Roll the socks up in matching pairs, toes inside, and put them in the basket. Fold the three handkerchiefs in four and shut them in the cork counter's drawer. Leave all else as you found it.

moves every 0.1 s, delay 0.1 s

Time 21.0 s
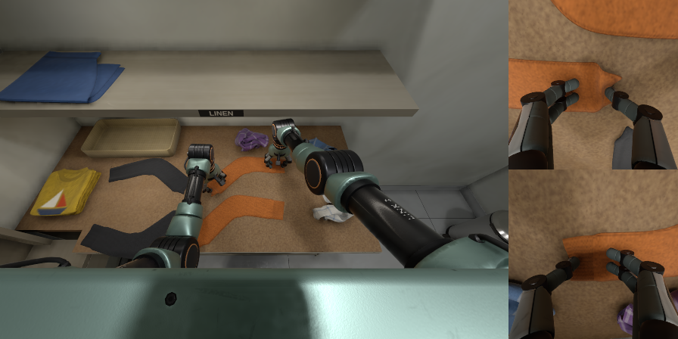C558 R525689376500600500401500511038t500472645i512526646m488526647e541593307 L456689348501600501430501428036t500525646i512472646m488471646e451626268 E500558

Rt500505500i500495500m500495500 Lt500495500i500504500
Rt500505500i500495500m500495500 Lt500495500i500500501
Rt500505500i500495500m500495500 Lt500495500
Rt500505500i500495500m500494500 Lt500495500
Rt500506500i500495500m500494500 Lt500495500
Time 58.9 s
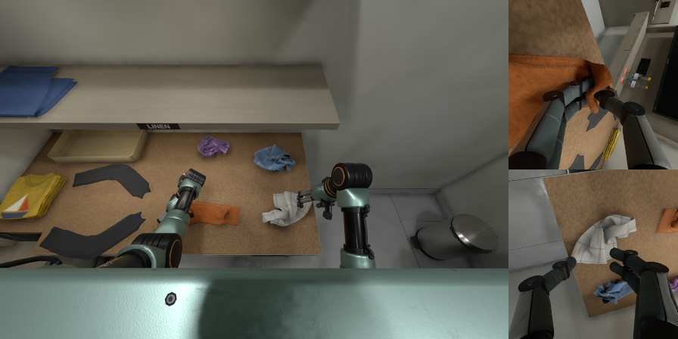C558 R549664318483598509402482510049t500466646i512532646m488532646e559632237 L408696307443557441461418459000t500507646i512494647m488493647e440626271 E500558

L504500503
L504500503
L503500503
L503500502
hold
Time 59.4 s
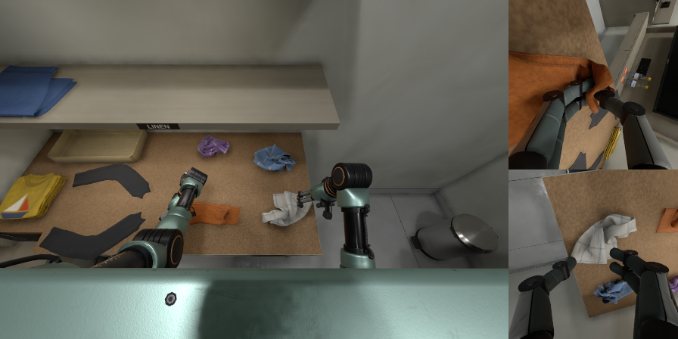C558 R549664318483598509402482510049t500466646i512532646m488532646e559632237 L410697308443557441461418458000t500507646i512494647m488493647e441625273 E500558

L501500500
hold
hold
hold
L501498500t500476486i500518491m500519491
Lt500490493i500506495m500507495
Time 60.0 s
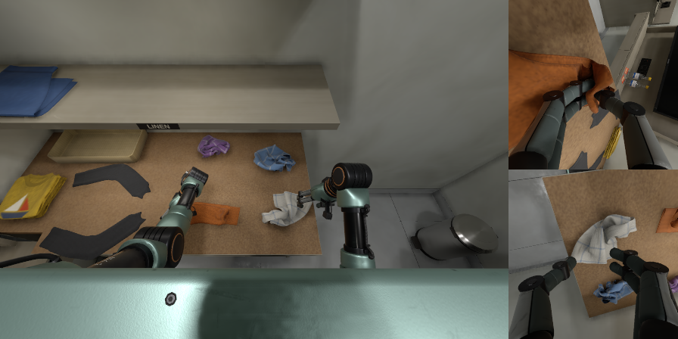C558 R549664318483598509402482510049t500466646i512532646m488532646e559632237 L410697309444557441461418459000t500507646i512494647m488493647e441625274 E500558

L502498501t500508498i500490499m500492499
L502498501t500516500i500484500m500485500
L502497501t500517501i500483501m500484501
L501497500t500511501i500489501m500490501
L501498500t500503500i500496500
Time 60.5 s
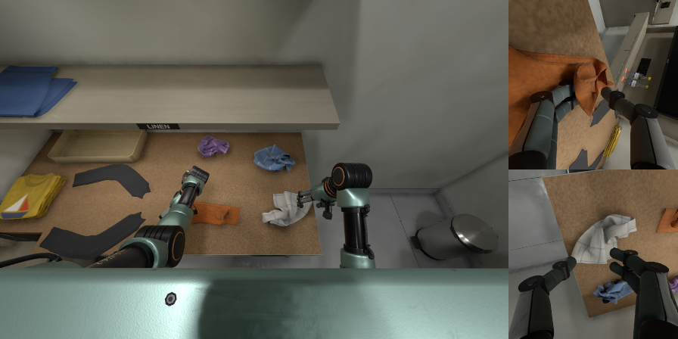C558 R549664318483598509402482510049t500466646i512532646m488532646e559632237 L411696310444557441461418458028t500523646i512478647m488478647e442624275 E500558

L502498500
L502498501m500501500
L502497501
L503496503502500498500
L505494505504500497500
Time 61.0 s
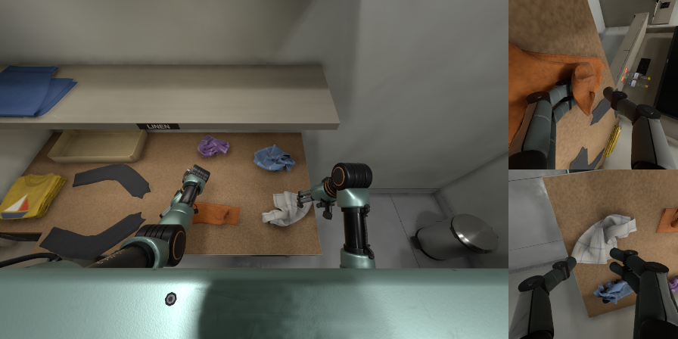C558 R549664318483598509402482510049t500466646i512532646m488532646e559632237 L412695311444557441460418458028t500523645i512478646m488478647e442624275 E500558

L505493505504500496500
L506492504504500496500
L505492505504500496500
L506493505504500497500
L503495503502500498500
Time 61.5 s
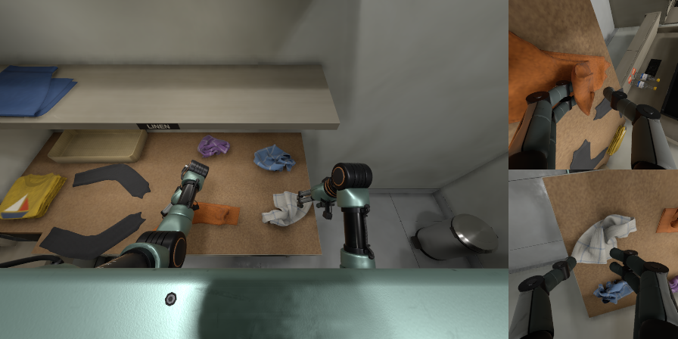C558 R549664318483598509402482510049t500466646i512532646m488532646e559632237 L415692314448566445455425452028t500523645i512478646m488478647e443626272 E500558

L501498500
L500499499500500500500
hold
L500499499501500499500t500504500i500496500m500495500
L498496498506500495500t500513500i500488500m500487500
L496493496511500490500t500520500i500480500m500479500
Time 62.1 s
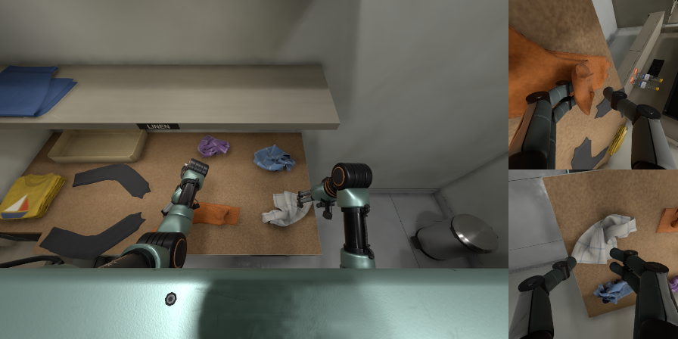C558 R549664318483598509402482510049t500466646i512532646m488532646e559632237 L416691315449567446453426451030t500524645i512477646m488478647e443626271 E500558

L496491494513500488500
L496490494513500488500
L496490495513500488500
L496491495513500487500
L495495494513500488500
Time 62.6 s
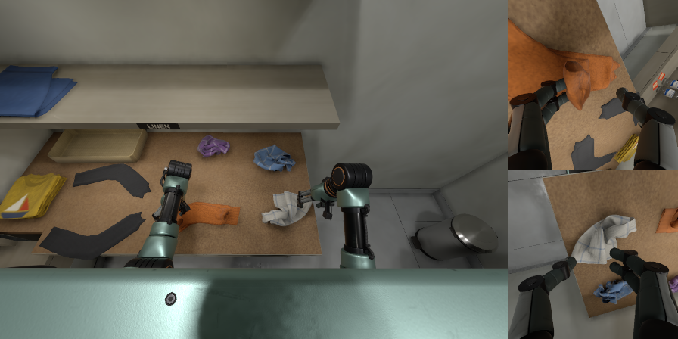C558 R549664318483598509402482510049t500466646i512532646m488532646e559632237 L414687313467588466439452436069t500543645i512458646m488457647e433631253 E500558

L493499493512500488500
L493500492511500488500
L492500491512500488500
L493501491512499489500
L493502492512499488500
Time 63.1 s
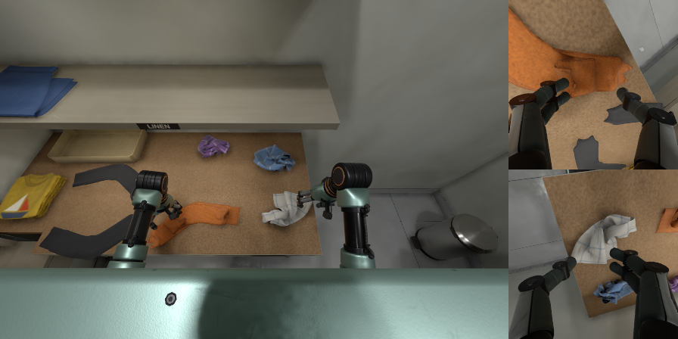C558 R549664318483598509402482510049t500466646i512532646m488532646e560632237 L411687310487598486432481429069t500544645i512457646m488457647e414628237 E500558

L493501492513500488500
L493501492513500488500
L494501491512500488500
L495501492511500489500
L497500495508500493500
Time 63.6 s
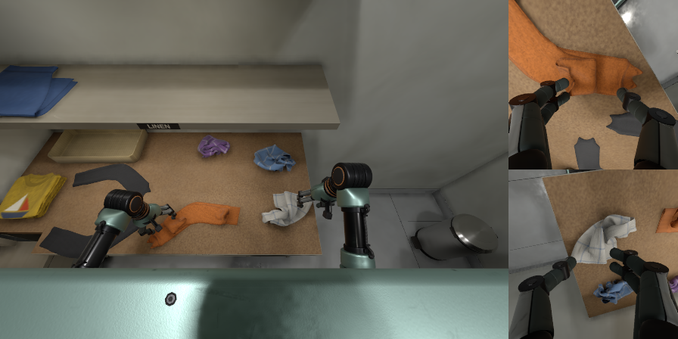C558 R549664318483598509402482510049t500466646i512532646m488532646e560632238 L408688307507599508432511428070t500544645i512457646m488457647e392615224 E500558

L499499498
hold
hold
hold
L501502500497500502500t500496500i500504500m500504500
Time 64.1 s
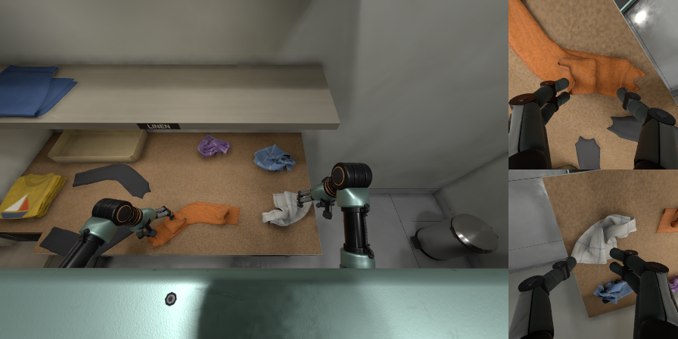C558 R549664318483598509402482510049t500466646i512532646m488532646e560632238 L408688307512598513432517429070t500544645i512457646m488457647e390612222 E500558

L503504501495500504500t500488500i500512500m500512500
L504504503494499506500t500488500i500512500
L504504503493499507500t500488500i500512500m500512500
L503504503493499506500t500497500i500502500m500503500
L503504502494499506500t500489498i500508499m500509498
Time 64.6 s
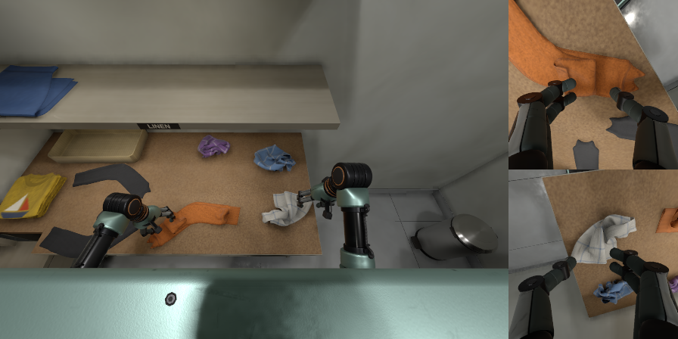C558 R549664318483598509402482510049t500466646i512532646m488532646e560632238 L409691308503600503432505427044t500530646i512470646m488470647e401621228 E500558

L503504502494499506500t500498500i500502500m500502499
L503504501493499506500t500490498i500508499m500508498
L504505502493499506500t500501501i500502501m500501501
L504505502494500506500t500495499i500504500m500504500
L504504502494500506500t500503501i500499501m500499501
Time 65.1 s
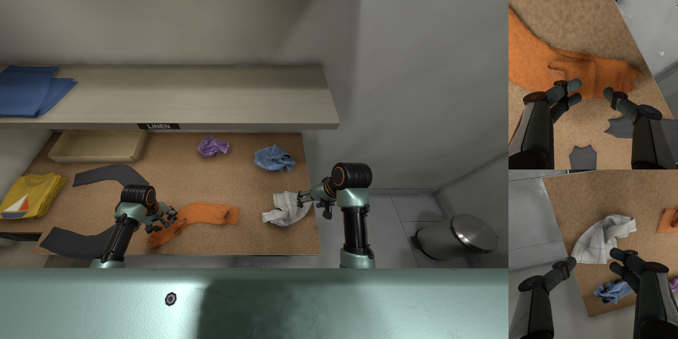C558 R549664318483598509402482510049t500466646i512532646m488532646e560632238 L410693309494600492433490426030t500523644i512476646m488476646e411627234 E500558

L503504502494499506500i500499500
L502505501496499504500
L501505500
L500506499
L500506499
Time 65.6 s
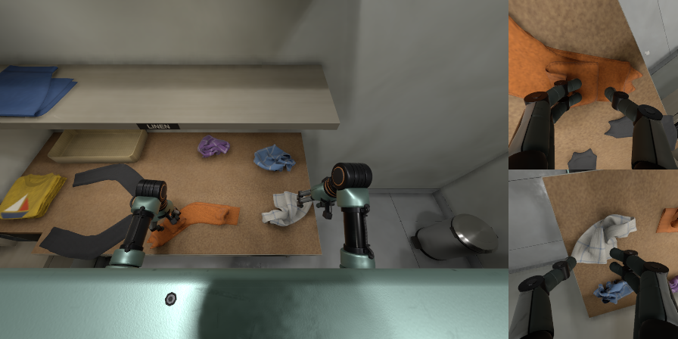C558 R549664318483598509402482510049t500466646i512532646m488532646e559632237 L411696309486598484435479427033t500525645i512475647m488475647e419629240 E500558

L501506499
L501505499
L500504499
L500503500
L500502500
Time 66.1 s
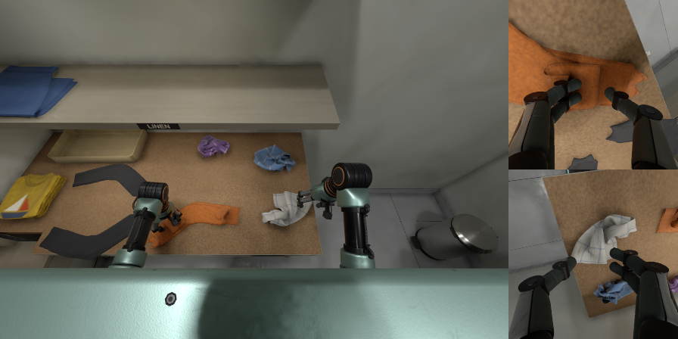C558 R549664318483598509402482510049t500466646i512532646m488532646e560632237 L411699309486598484435479427033t500526645i512475646m488475647e419630240 E500558

L500502499
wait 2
Lm500498501
Li500498501
hold
L498500496m500497501
L496500494
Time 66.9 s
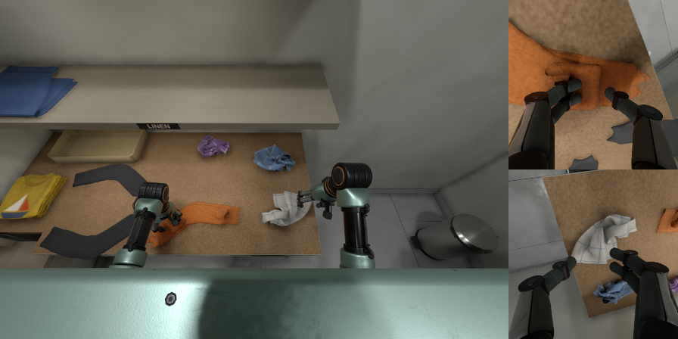C558 R549664318483598509402482510049t500466646i512532646m488532646e559632238 L410700310487598485435480427033t500526645i512475646m488476647e419630240 E500558

L495501493i500498501
L495501492m500499500
L494501491
L493502491i500501500m500501500
L493502492
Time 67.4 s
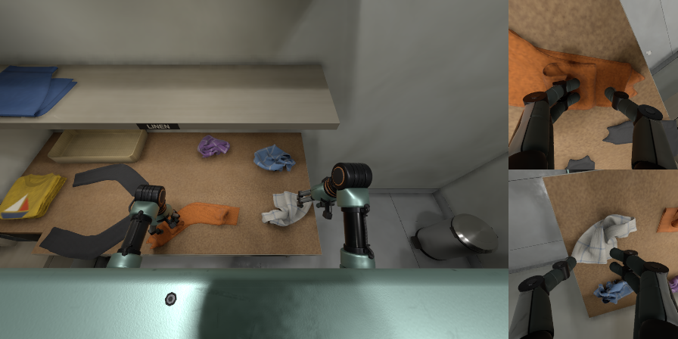C558 R549664318483598509402482510049t500466646i512532646m488532646e559632237 L408700307487598485435480427036t500526645i512473647m488473647e417629238 E500558

L494501492i500502499m500502499
L494501491i500503499
L494501491m500503500
L496501494
Li500502500
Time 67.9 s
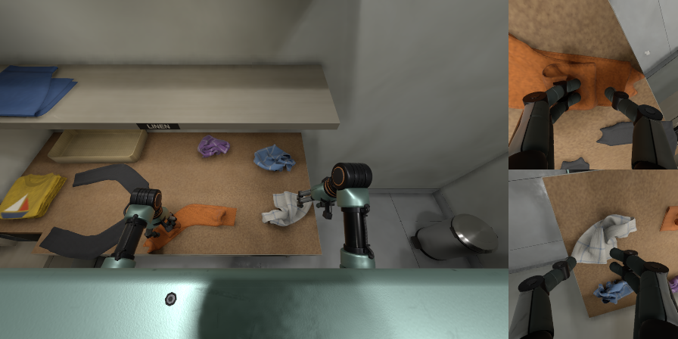C558 R549664318483598509402482510049t500466646i512532646m488532646e560632238 L406700304487598485435480427034t500526645i512474646m488475647e414628235 E500558

hold
hold
L499495498t500503500i500499500m500499500
L499490497
R500499499 L499487498t500502500m500498500
L501487499i500499500
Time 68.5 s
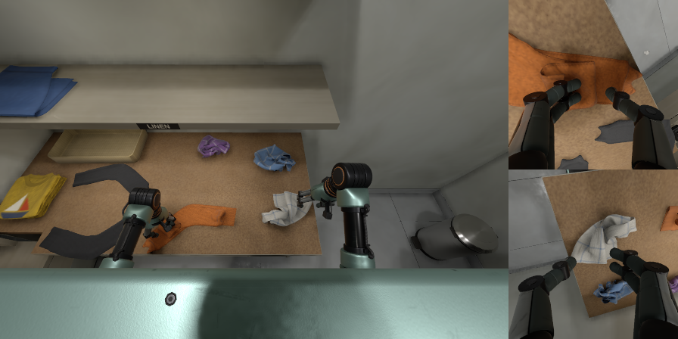C558 R549664318483598509402482510049t500466646i512532646m488532646e560632237 L406698304487598485435480427036t500528645i512474646m488474647e413628234 E500558

L504492504502500498500i500499500
L507497509504500496500
L508499512505500496500
L509500512506500496500
L509500512506500495500
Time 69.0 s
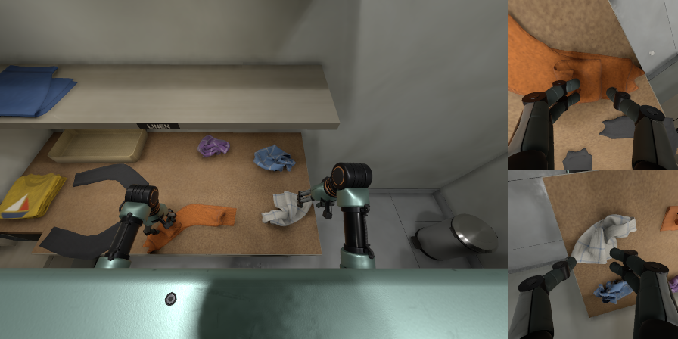C558 R549664318483598509402482510049t500466646i512532646m488532646e560632238 L408695307490599489434485426038t500528645i512473646m488473647e412627235 E500558

L509500511506500495500
L508500511505500495500
L508501511505500495500
L505502507
L502504502502500499500
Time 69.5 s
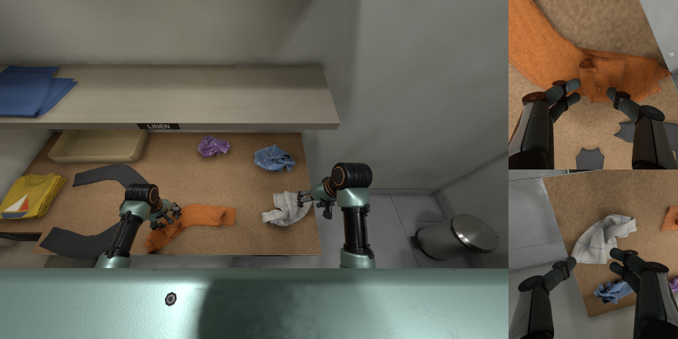C558 R549664318483598509402482510049t500466646i512532646m488532646e560632238 L413696314499600499434498425038t500528645i512473646m488473647e412627236 E500558

L501506499
L501506498
L500506499
L500505500
L500504499
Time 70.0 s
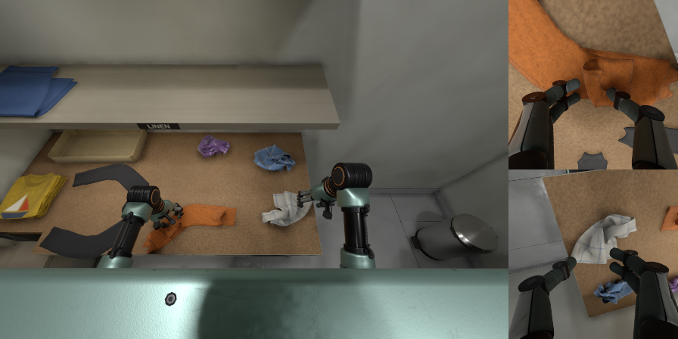C558 R549664318483598509402482510049t500466646i512532646m488532646e560632238 L413699315500600500434500425038t500528645i512473646m488473647e413628236 E500558

L500503499
L500503499
hold
L501501499
hold
